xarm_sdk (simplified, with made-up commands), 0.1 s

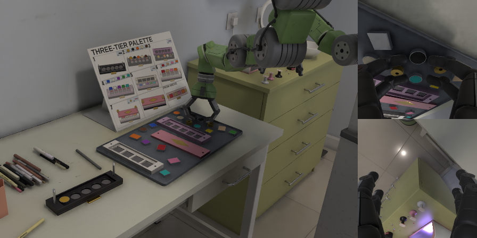R 436 -260 183, 0 0 -100, 60 80 0, 126, tips 18 -74 147, 18 74 147, -18 74 147, -18 -74 147. L 509 69 12, -16 20 -97, -78 -62 0, 29, tips 18 23 131, 18 -23 131, -18 -23 131, -18 23 131. Base. Camera -503 1012 695, 69 -57 -44, -61 -79 6
right.set_servo_cartesian([435.9, -260.0, 183.0, 179.8, -0.2, 143.0])
right.set_gripper_position(850)
right.move_thumb(18.4, -73.8, 146.7)
right.move_index(18.4, 73.7, 146.7)
right.move_middle(-18.4, 73.7, 146.7)
right.move_ring(-18.4, -73.7, 146.7)
left.set_servo_cartesian([509.2, 69.0, 12.1, -179.9, 15.1, -51.4])
left.set_gripper_position(199)
left.move_thumb(18.4, 22.6, 130.6)
left.move_index(18.4, -22.9, 131.0)
left.move_middle(-18.4, -22.8, 130.7)
left.move_ring(-18.4, 22.8, 130.8)
base.move(0.0, 0.0, 0.0)

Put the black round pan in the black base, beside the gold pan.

right.set_servo_cartesian([436.0, -260.1, 182.9, 179.8, -0.1, 143.0])
left.set_servo_cartesian([509.2, 69.0, 12.3, -179.9, 15.0, -51.4])
left.set_gripper_position(148)
left.move_thumb(18.4, 16.6, 130.6)
left.move_index(18.4, -16.9, 131.0)
left.move_middle(-18.4, -17.8, 130.7)
left.move_ring(-18.4, 17.8, 130.8)
